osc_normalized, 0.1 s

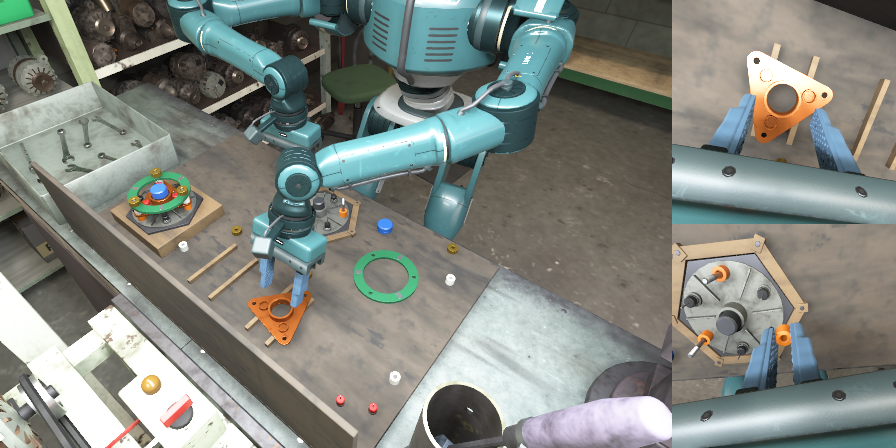R 382 -120 98, 0 0 -100, -1 -100 0, 14. L 626 24 81, 29 -3 -96, -8 -100 0, 55. Base. Camera 933 313 650, -60 -36 -71, -52 86 0

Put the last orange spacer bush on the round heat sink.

[-0.038, 0.044, -0.011, 0.000, 0.000, 0.000, 1.00, 0.000, 0.000, 0.000, 0.000, 0.000, 0.000, 0.01, 0.000, 0.000, 0.000]
